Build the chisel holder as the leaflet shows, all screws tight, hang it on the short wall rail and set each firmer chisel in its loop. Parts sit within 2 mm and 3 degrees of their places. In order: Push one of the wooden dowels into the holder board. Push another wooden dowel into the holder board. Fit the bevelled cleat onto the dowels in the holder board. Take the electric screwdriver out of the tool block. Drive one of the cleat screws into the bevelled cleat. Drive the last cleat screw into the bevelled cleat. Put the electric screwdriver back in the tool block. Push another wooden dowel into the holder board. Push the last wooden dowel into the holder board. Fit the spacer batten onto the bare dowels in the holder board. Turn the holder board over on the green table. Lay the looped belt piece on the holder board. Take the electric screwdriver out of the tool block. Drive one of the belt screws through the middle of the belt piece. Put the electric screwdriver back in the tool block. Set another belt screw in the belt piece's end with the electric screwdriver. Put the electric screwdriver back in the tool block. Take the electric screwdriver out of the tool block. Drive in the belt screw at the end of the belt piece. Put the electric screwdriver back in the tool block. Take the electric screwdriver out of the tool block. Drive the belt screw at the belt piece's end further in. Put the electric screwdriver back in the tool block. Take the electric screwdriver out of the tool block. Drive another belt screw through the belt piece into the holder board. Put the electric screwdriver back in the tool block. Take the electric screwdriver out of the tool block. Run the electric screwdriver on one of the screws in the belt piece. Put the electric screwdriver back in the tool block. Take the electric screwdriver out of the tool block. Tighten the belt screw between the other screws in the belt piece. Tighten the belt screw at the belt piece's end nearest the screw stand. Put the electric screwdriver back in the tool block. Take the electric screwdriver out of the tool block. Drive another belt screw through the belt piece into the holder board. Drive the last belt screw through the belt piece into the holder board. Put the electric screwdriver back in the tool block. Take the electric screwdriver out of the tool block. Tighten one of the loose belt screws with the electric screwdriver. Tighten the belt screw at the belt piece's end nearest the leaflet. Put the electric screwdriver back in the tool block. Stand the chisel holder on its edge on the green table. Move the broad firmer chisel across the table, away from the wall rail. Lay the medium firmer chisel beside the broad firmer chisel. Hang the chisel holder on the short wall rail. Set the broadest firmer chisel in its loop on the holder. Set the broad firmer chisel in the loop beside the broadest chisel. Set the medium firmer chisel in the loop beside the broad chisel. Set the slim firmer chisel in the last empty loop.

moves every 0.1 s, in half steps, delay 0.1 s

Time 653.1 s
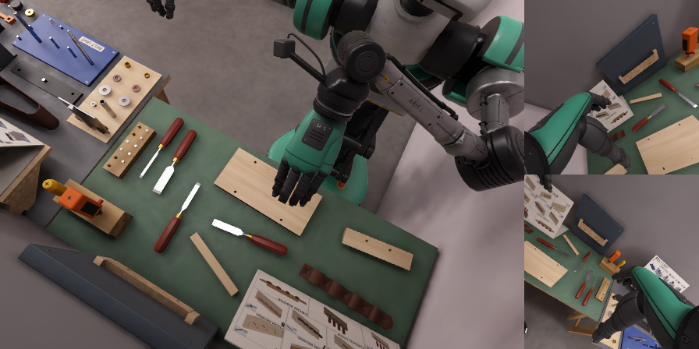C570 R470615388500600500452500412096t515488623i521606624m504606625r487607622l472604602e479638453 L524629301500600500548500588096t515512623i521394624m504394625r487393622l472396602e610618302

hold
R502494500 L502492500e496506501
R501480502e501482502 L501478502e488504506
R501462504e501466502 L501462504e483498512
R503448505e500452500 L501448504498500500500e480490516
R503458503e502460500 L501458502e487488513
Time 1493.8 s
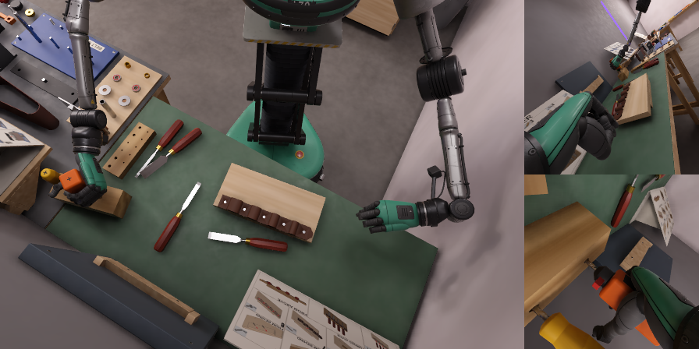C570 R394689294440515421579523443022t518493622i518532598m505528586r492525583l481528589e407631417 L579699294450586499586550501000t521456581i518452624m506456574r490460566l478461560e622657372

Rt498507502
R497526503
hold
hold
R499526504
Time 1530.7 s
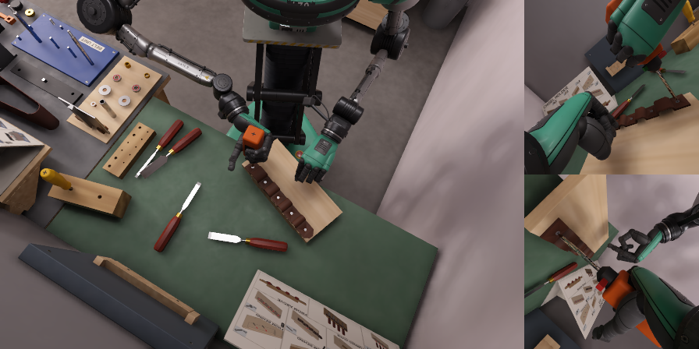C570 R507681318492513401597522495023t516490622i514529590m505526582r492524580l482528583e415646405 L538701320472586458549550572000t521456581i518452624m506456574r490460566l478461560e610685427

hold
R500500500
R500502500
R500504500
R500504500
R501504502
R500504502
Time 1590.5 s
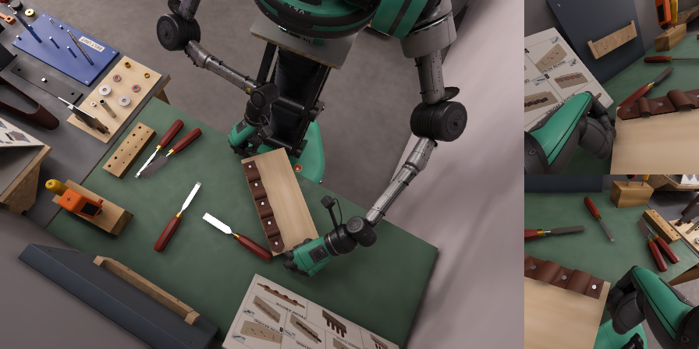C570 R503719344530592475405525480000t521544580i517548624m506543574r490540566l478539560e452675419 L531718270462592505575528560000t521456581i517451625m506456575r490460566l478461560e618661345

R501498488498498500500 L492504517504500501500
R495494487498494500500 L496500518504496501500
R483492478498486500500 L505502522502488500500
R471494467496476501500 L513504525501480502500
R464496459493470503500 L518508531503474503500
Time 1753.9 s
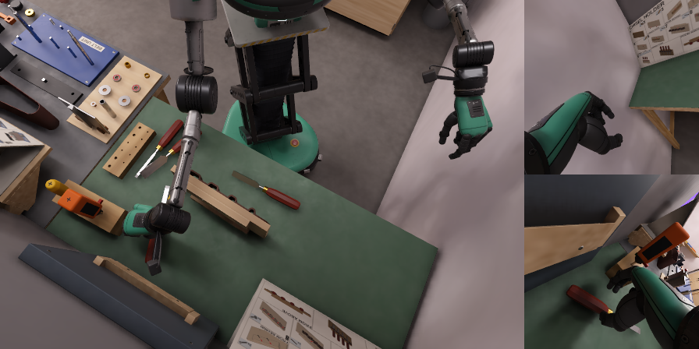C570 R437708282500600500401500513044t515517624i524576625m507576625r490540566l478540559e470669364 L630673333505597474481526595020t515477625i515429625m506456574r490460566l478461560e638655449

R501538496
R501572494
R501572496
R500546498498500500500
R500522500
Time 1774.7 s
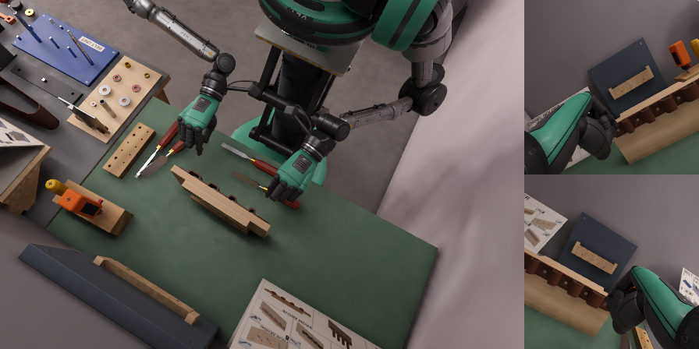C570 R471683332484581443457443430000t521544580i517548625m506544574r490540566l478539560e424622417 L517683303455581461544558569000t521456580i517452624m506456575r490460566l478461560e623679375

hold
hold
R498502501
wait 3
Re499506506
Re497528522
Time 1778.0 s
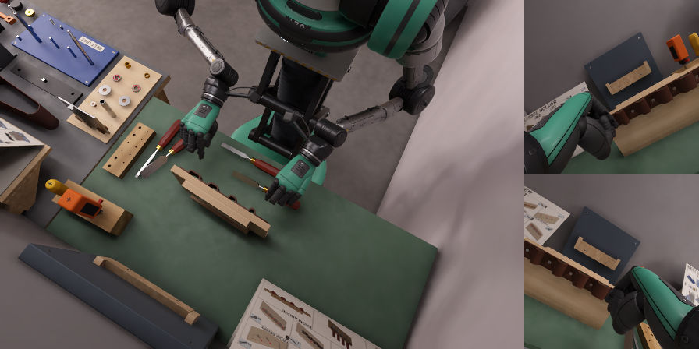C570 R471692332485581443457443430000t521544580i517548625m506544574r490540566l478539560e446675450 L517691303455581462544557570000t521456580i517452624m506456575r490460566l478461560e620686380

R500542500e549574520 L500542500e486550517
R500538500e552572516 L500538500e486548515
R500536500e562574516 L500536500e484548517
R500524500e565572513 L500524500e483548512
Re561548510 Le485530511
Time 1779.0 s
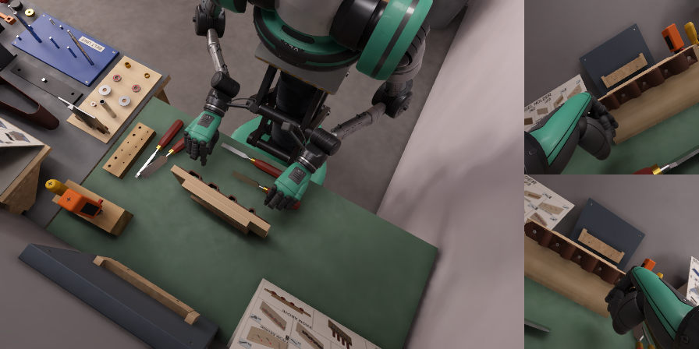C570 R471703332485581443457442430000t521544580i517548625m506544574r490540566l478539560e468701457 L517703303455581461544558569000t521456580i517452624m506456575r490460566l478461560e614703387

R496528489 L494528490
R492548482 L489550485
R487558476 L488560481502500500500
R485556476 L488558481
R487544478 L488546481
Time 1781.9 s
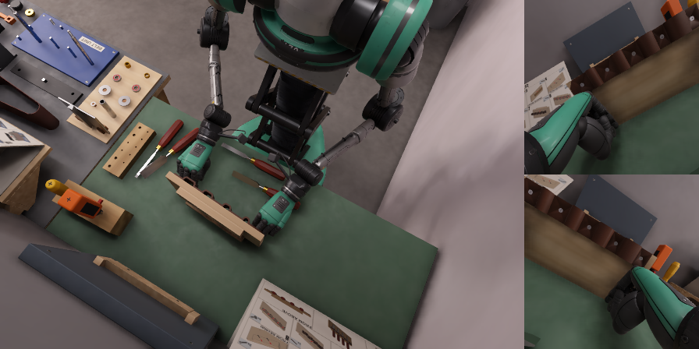C570 R463721318483580443454442432000t521544580i517548624m506544574r490540566l478539560e472705447 L507721288454581463546557568000t521456580i517453624m506456575r490460566l478461560e606705376

R483500476500504500500e492502473 L481500469502504500500
R480500473 L479500468
R478500470 L477502468500502500500
R479500468 L477500468
R477500468 L479500468500500500500
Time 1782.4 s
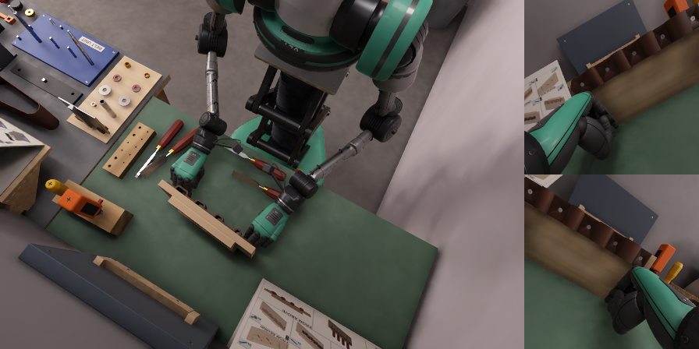C570 R458721311481580443453442433000t521544580i517548624m506544574r490540566l478539560e470705440 L502721281453581464547557567000t521456580i517453624m506456575r490460566l478461560e602705366

R477500468 L479500468
R479500468 L477500468
R478500470 L478500470
R480500473 L482500473
R481500475 L483500476
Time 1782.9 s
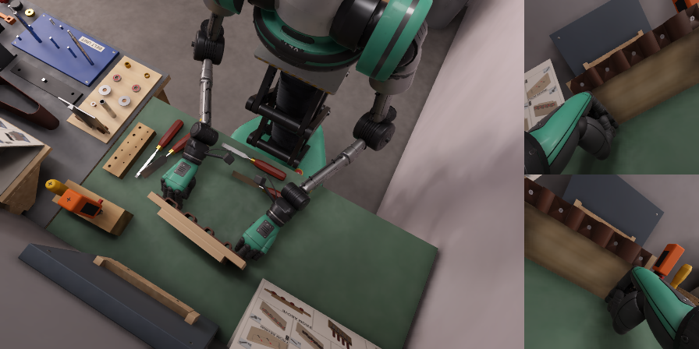C570 R452721303481580444453442433000t521544580i517548624m506544574r490540566l478539560e468704432 L496721272453581464547557567000t521456580i517453624m506456575r490460566l478461560e596704359

R485500478 L485500478
R486500480 L486500480
R490502483 L488500483
R491500488 L491500488
R492500490 L493500488
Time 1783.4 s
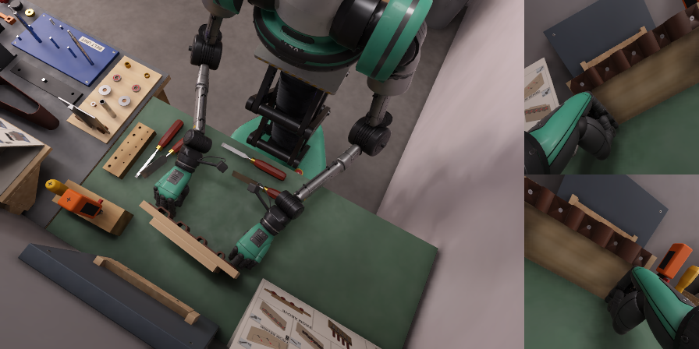C570 R448721298481580443453442433000t521544580i517548624m506544574r490540566l478539560e466704427 L492721267453581464547557567000t521456580i517453624m506456575r490460566l478461560e592703354

R494500492 L494500490
R496500493
L499500498
hold
hold
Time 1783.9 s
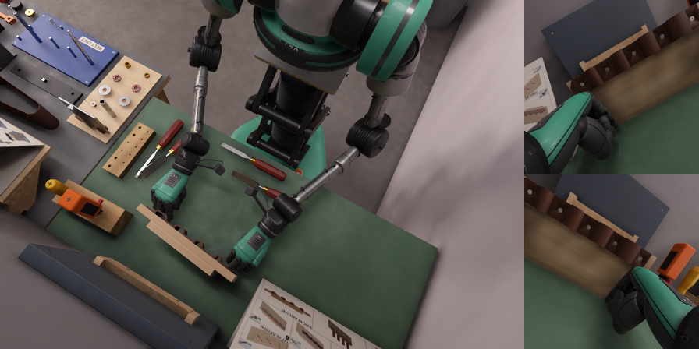C570 R447721296481580443453442434000t521544580i517548624m506544574r490540566l478539560e466703425 L491721265453581464547557567000t521456580i517453624m506456575r490460566l478461560e590702352

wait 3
R497502495 L496500493
R494500490 L492500490
R492500490 L492500490
R496500493 L496502493
R497500495 L497500495
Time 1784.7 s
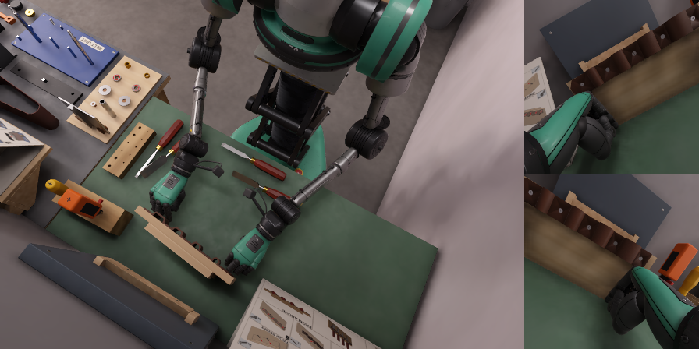C570 R446721295481580443453442433000t521544580i517548624m506544574r490540566l478539560e466703424 L490721264453581464547557567000t521456580i517453624m506456575r490460566l478461560e589702351

R497500495 L497500495
R495502495 L495500495
R495502495 L495502495
R494502492 L494502492
R492500490 L494502490
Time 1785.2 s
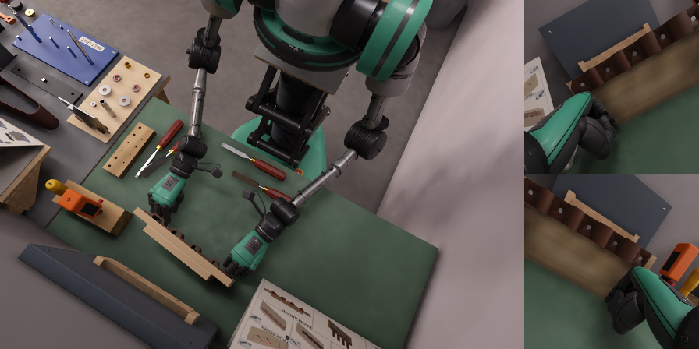C570 R445721294481580443453442434000t521544580i517548624m506544574r490540566l478539560e466703423 L489721262453580464547558567000t521456580i517453624m506456575r490460566l478461560e588701350

R491502486 L491500488
R489500485 L487500485
R488500483 L486500482
R486500480 L488500483
R486500480e488490479 L488500481
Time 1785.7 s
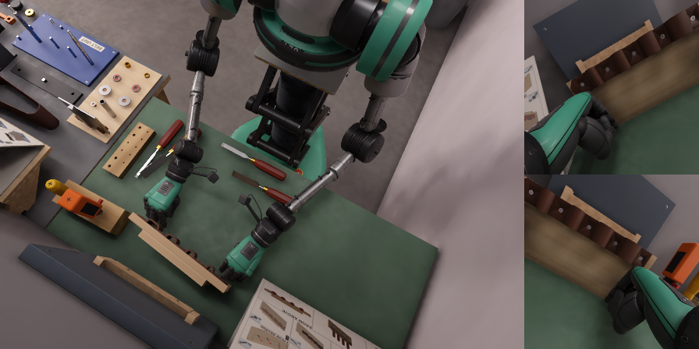C570 R443721290481580443453442433000t521544580i517548624m506544574r490540566l478539560e465702419 L486721259453581464547557567000t521456580i517453624m506456575r490460566l478461560e585700347

R486500480 L487500478
R484500480 L487500478
R487500478 L486500480
R485500478 L486500482
R484500480500498500500 L488500483500498500500
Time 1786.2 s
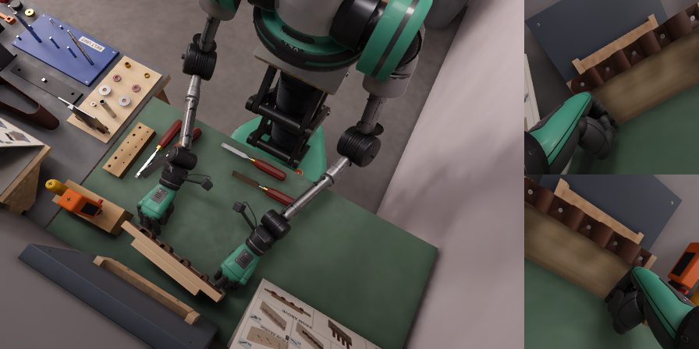C570 R439721285481580443453442433000t521544580i517548624m506544574r490540566l478539560e463699414 L483721254453581464547557567000t521456580i517453624m506456575r490460566l478461560e581697343

R483500478502496500500 L489500485500494500500
R483500478502494499500 L491500488500492500500
R485500478500494498500 L490500490500494500500
R486500480500494500500 L492500490500494500500
R488500483500494500500 L494500492500494498500
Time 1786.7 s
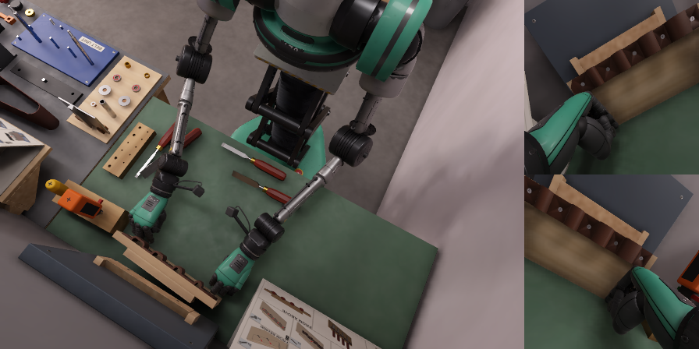C570 R435722279484581443455443431000t521544580i517548624m506544574r490540566l478539560e460696408 L480721250454581462544557569000t521456580i517453624m506456575r490460566l478461560e575696343

R489498485500494500500 L496500493500494498500
R491500486 L496500493500496500500
R493500488500496500500 L496500493500496500500
R494500488500496500500 L497500493
R492500490 L497500495500496500500
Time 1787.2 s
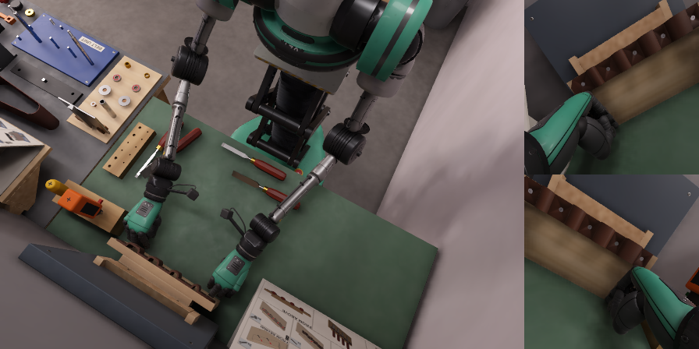C570 R432721275486581443459443429000t521544580i517548624m506543574r490540566l478539560e457693405 L479721248457581460541557571000t521456580i517453624m506456575r490460566l478461560e570696344

R492502490500498500500 L497500495
R494500490 L495500495
R496500491500498498500 L497500493
R497502493500498498500 L497500493
R497502495
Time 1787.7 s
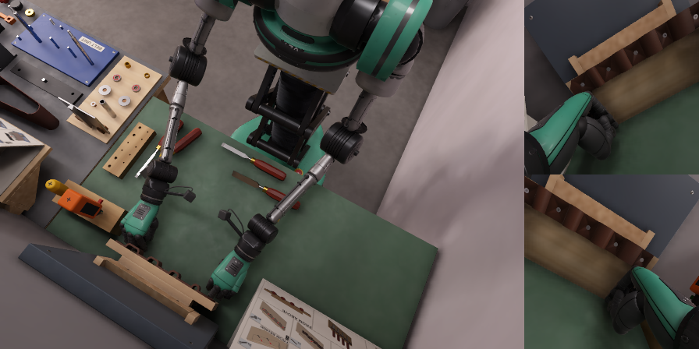C570 R431721273487580442460442429000t521544580i517547624m506543574r490540566l478539560e456691403 L479721247457581459540557571000t521456580i517453624m506457574r490460566l478461560e568695345

R499502496 L497500495
L499500498
hold
hold
hold
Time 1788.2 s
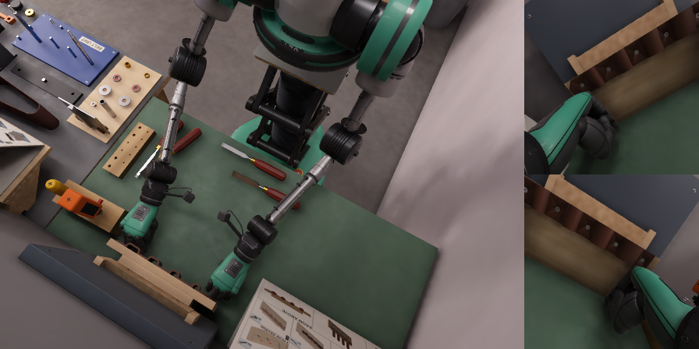C570 R431721273488581442460442429000t521544580i517547624m506543574r490540566l478539560e456690402 L478721247457581459540557571000t521456580i517453624m506456575r490460566l478461560e568695344

hold
Li500499500
hold
R500498502 L500498500
hold
hold
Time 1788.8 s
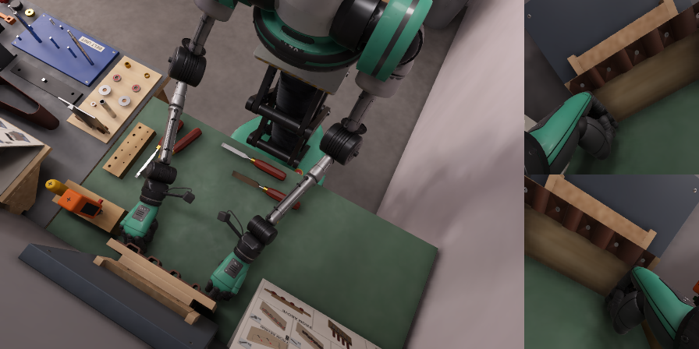C570 R431721273488581442460443429000t521544580i517547624m506544574r490540566l478539560e456690402 L478721247457581460540557571000t521456580i517452624m506456575r490460566l478461560e568695344

hold
L506498512
L510496521
L515496526500498500500e521516517
L513492525498498501500e525516516
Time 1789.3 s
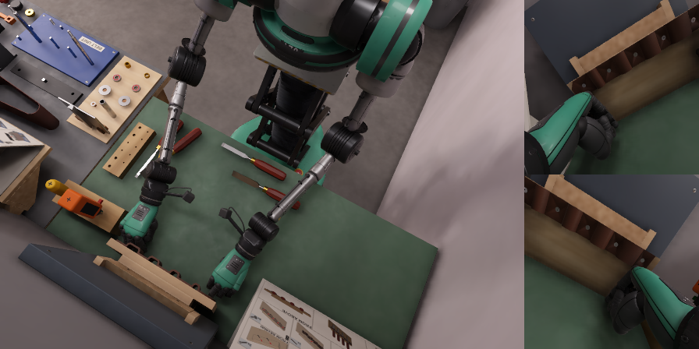C570 R431721273488581442460443429000t521544580i517548624m506544574r490540566l478539560e456690402 L479721249457581459540557571000t521456580i517452624m506456575r490460566l478461560e569696346

L510476529488500507500e527520525
L507460530476502515500
L504448528469502519500
L501446521467502519500
L496446516464502521500
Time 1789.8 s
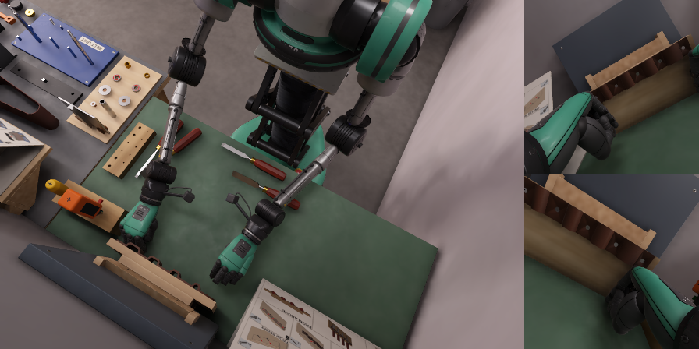C570 R431721273488581442460443429000t521544580i517548624m506544574r490540566l478539560e456690402 L481711256449567447533573560000t521456580i517452624m506456575r490460566l478461560e574702354

L493450513464502521500
L492452508464502521500
L491450504464502521500e467496519
L493452504466502521500e479494503
L495456505468500521500e488494491
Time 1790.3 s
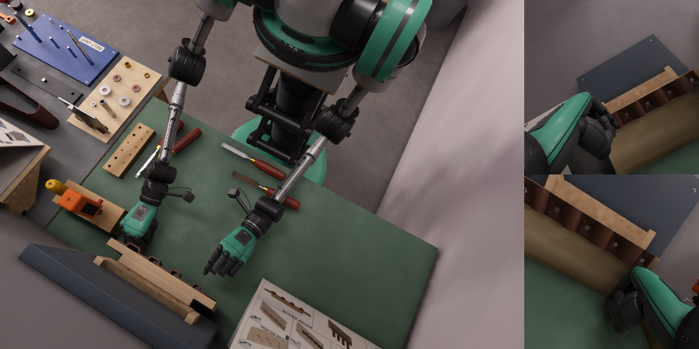C570 R431721273488581442460443429000t521544580i517548624m506544574r490540566l478539560e456690402 L479697258438538431519592533000t521456580i517452624m506456575r490460566l478461560e567703363

L497472503478500513500
L498490500
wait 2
Li500502499
Lt500500507i499494502
Lt498507527i497473505
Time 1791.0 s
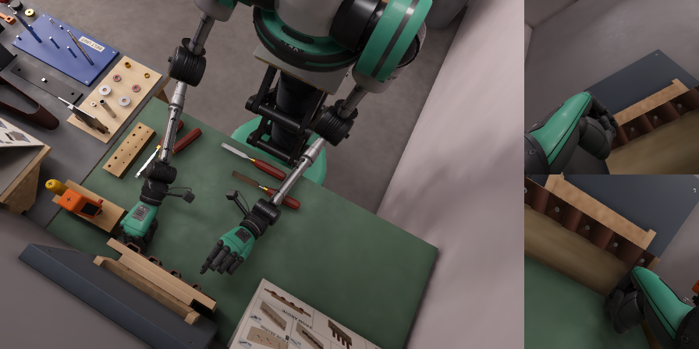C570 R431721273488581442460443429000t521544580i517548624m506544574r490540566l478539560e456690402 L479692258436524427512597521000t521456580i517453624m506456575r490460566l478461560e566702362

Lt496530542i498459504
Lt495552533i499453497l501500500
hold
Lt499524501i500481495
Lt500509498i500490497
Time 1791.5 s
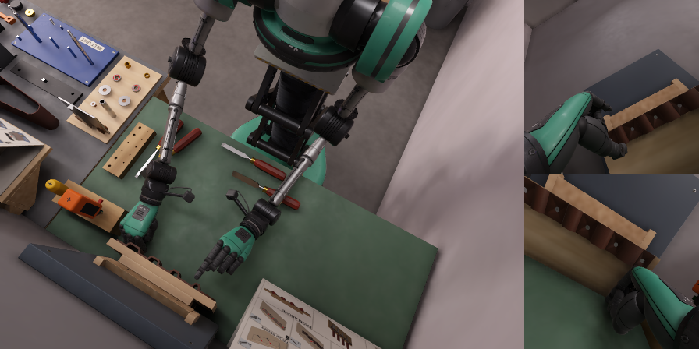C570 R431721273488581442460443429000t521544580i517548624m506544574r490540566l478539560e456690402 L479692258436524427512597522056t516502625i515405627m506456575r490460566l478461560e566702362

Lt500506499
hold
hold
hold
L496502493t500495501i500506501
L491506484t500489502i500511501
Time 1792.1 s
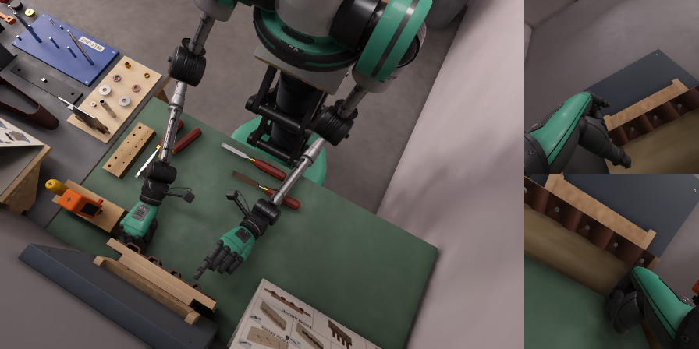C570 R431721273488581442460443429000t521544580i517548624m506544574r490540566l478539560e456690402 L479692258436524427512597522071t515512623i515397625m506456575r490460566l478461560e566702362

L488508479t500485501i500511500e492488473
L488508479t500487500e494488472
L490510479t500490500i500507499e494488474
L490514481t499494500i499504500e493488476
R500498500 L490512481t500489500i500512500m500500498r500499499l500499499e493488476
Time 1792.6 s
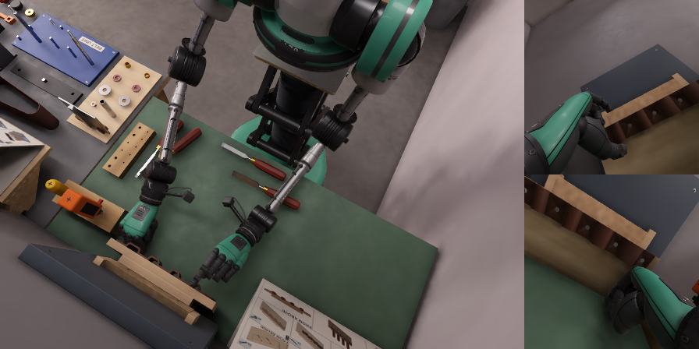C570 R431721273488581442460443429000t521544580i517548624m506544574r490540566l478539560e456690402 L476694253435524427512597522045t516494624i515412625m506456575r490460566l479461560e564700356

L491512484t500499500i500502500m500500499r500499500l500499500e493488478
L496508491t500497500i500503500e497492487
Lt500486498i501514498m500500499r500500499l501500499
Lt499500500i500501500m500500501r500500501l501500500
Lt500502500i500497500r500500501
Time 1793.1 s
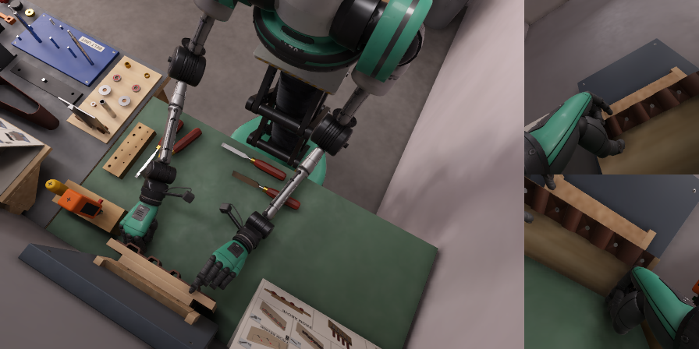C570 R431721273488581442460443429000t521544580i517548624m506544574r490540566l478539560e456690402 L474696250436524427512597521030t515484624i515423625m506456573r490459566l478461559e562697352

hold
hold
Lt500501500
L500498500
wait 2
L499498496
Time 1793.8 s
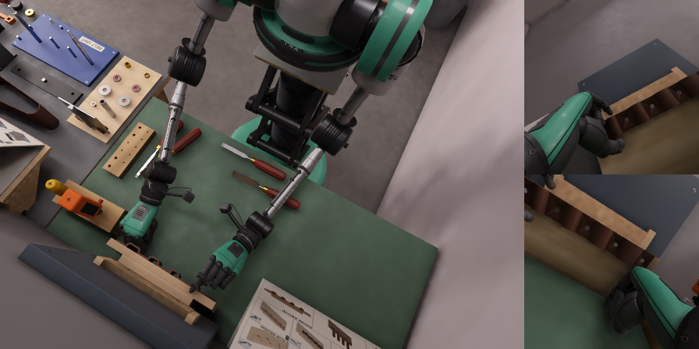C570 R431721273488581442460443429000t521544580i517548624m506544574r490540566l478539560e456690402 L474696250436524427512597522034t515487624i515420625m506456574r490460567l479461560e562697352

L496498493
L496496491e499494485
L496496491e502494484
L496498489e502492484
L496496491e499492485
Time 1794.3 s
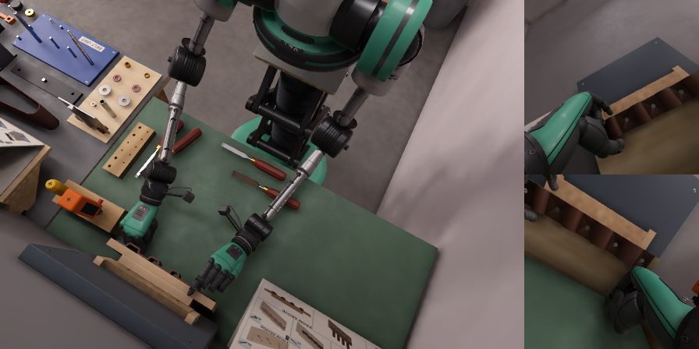C570 R431721273488581442460443429000t521544580i517548624m506544574r490540566l478539560e456690402 L473696248436524427512597522034t515487624i515420625m506456574r490460567l479461560e562696349

Le500496492
hold
L500500500
L500500500
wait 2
Re489494502
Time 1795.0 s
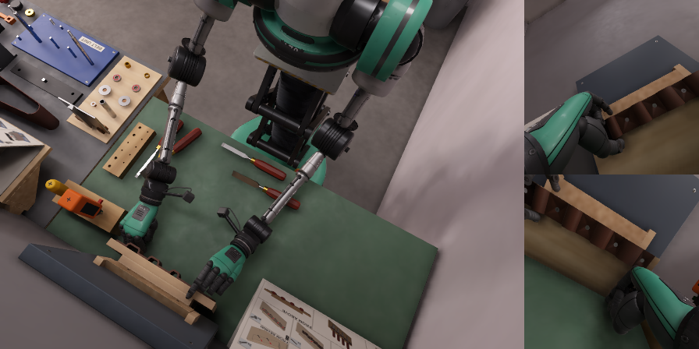C570 R431721273488581442460443429000t521544580i517548624m506544574r490540566l478539560e456690402 L473696247436524427512597522034t515487624i515420625m506456574r490460567l479461560e562695347

Re475484500
Re467478501
Re467476499
Re467474499
R501498502e471476500
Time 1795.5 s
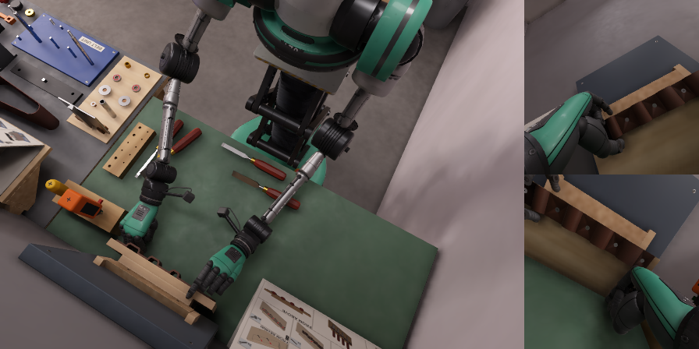C570 R431721273487581442460443429000t521544580i517548624m506544574r490540566l478539560e450686402 L473696247436524427512597522034t515487624i515420625m506456574r490460567l479460560e562695347

R507498512e479488512
R513498522
R515494526
R515488526495500503500
R519472523484500509500
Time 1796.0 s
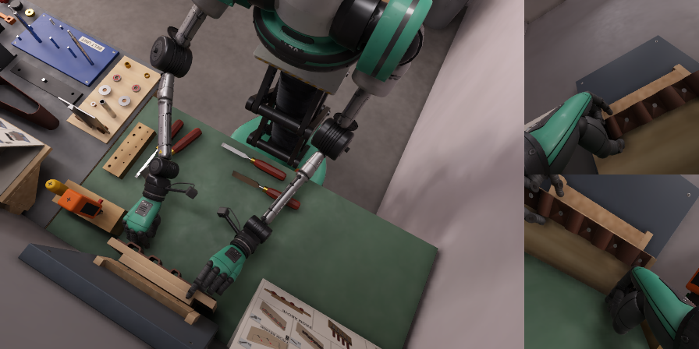C570 R433721276488581442460443429000t521544580i517548624m506544574r490540566l478539560e445684406 L473696247436524427512597522034t515487624i515420625m506456574r490460567l479461560e562695347

R520458521474500515500
R518446519467500517500
R515444514465500519500e543542528
R513446507464500521500e551540518
R508450502464500521500e550532507
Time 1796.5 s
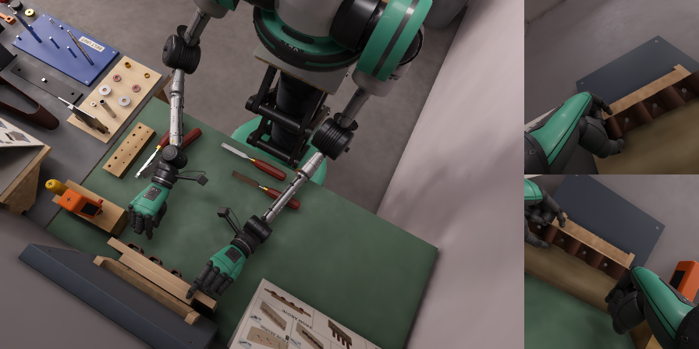C570 R437709281479564426468424444000t521544580i517548624m506544574r490540566l478539560e451693415 L473696247435524427512597522034t515487624i515420625m506456574r490460567l479461560e562695347

R506454499464500521500e529516499
R507454497464500521500
R507454496463500520500
R505456497467500517500
R504474499481498510500
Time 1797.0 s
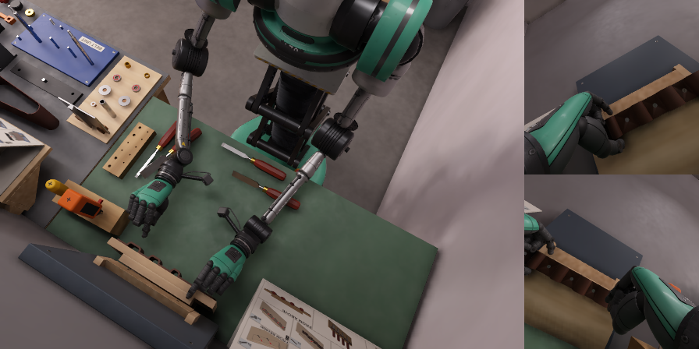C570 R438695280469533411484406471000t521544580i517548624m506544574r490540566l478539560e455696415 L473696247436524427512597522034t515487624i515420625m506456574r490460567l479461560e562695347

hold
R500498500498500500500
hold
hold
Rt500500501i500501501
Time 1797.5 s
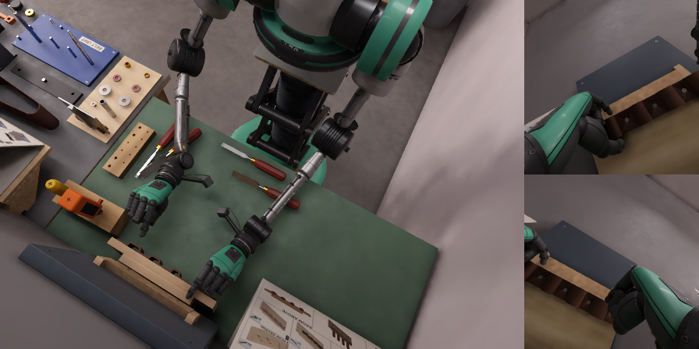C570 R439692280468524408488403479000t521544580i517548625m506544574r490540566l478539560e453694413 L473696247436524427512597522034t515487624i515420625m506456574r490460567l479461560e562695347

Rt500500511i499512503
Rt498488533i498531504
Rt495462542i498544502l501500500
Rt495450529i499547496
Rt497458510
Rt499477499
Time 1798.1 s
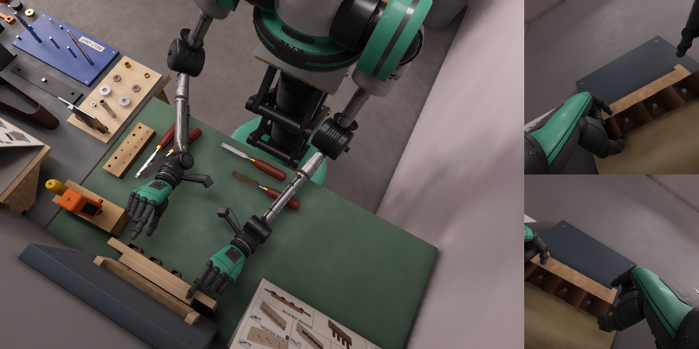C570 R439692280468524408488403479052t516503625i516595627m506544574r490540566l478539560e454694413 L473696247436524427512597522034t515487624i515420625m506456574r490460567l479461560e562695347

hold
hold
hold
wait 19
R496502491t500505501i500499500
R492506482t500511501i500494500
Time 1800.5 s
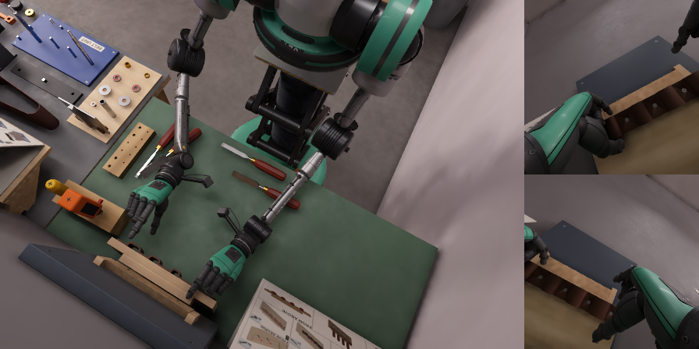C570 R439692280468524408488403479070t515488623i515602625m506544574r491540566l478539560e454694413 L473696247436524427512597522034t515487624i515420625m506456574r490460567l479461560e562695347

R490508479t500515501i500490500
R488510479t500513500i500491499
R488510481t500512500i500490500
R490510481t500502500i500499500
R491512484t500513500i500488500m500500499r500500499l501501499
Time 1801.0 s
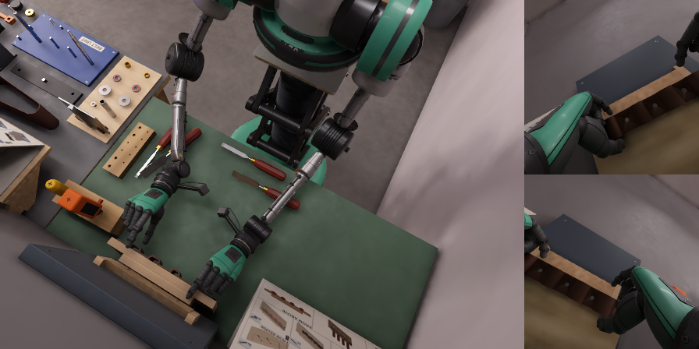C570 R436694275469524408488403479042t515508624i515587626m506544574r491540566l478539560e453691407 L473696247436524427512597522034t515487624i515420625m506456574r490460567l479461560e562695347

R491510484t499502500i499498500m501500500r499500500l501501500
R494506490t500504500i500496500
Rt501509499i501490499r500500499
R500500500t501523496i502475496m500500497r500500497l500500497
Rt500502500i500497500m499500500r500501500l500499500
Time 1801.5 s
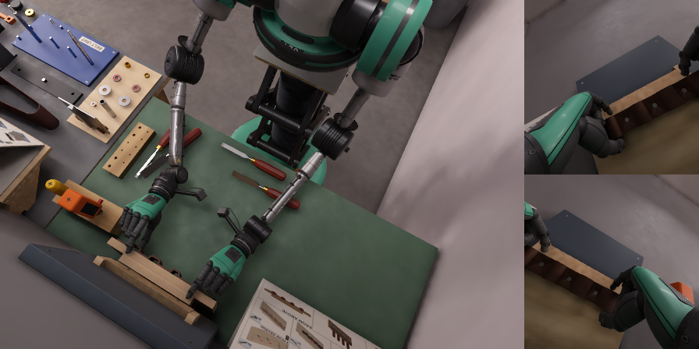C570 R434696272469524408488403479026t516519624i516575625m507544574r490540566l479540559e454689403 L473696247436524427512597522034t515487624i515420625m506456574r490460567l479461560e562695347

Rt499491501i499508501r500500501
Ri499513501
Rm500500501
hold
hold
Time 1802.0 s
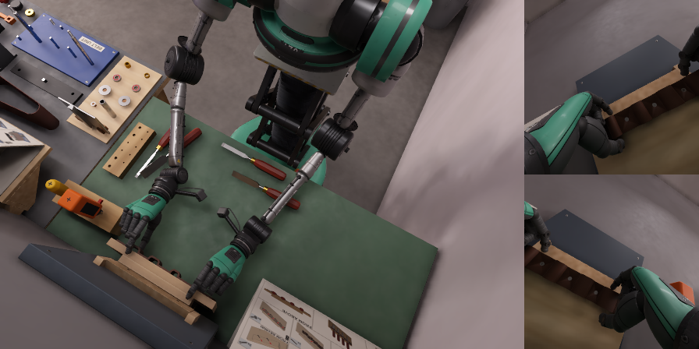C570 R434697271469524408488403479033t515514625i515580625m506544574r490540566l479539559e454689403 L473696247436524427512597522034t515487624i515420625m506456574r490460567l479460560e562695347

hold
hold
hold
R499500496
R496498493
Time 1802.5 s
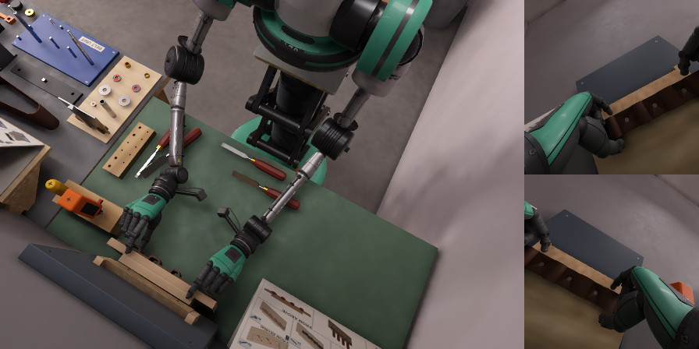C570 R434696272468524408488403479034t515513625i515581625m506544574r490540566l478538560e454689403 L473696247436524427512597522034t515487624i515420625m506456574r490460567l479461560e562695347

R496496491
R498496489
R498498489
R496496491
hold
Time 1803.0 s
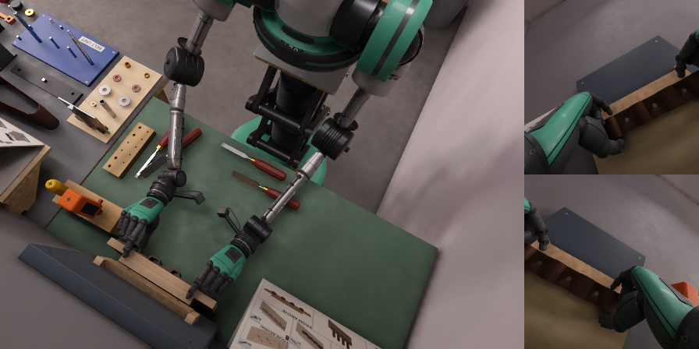C570 R433696269468524408488403479034t515513625i515581625m506544574r490540566l478538560e454688400 L473696247436524427512597522034t515487624i515420625m506456574r490460567l479461560e562695347

R500500498
hold
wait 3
R500496500 L500498500
R500494500 L500494500
R500490500 L500492500e507500496
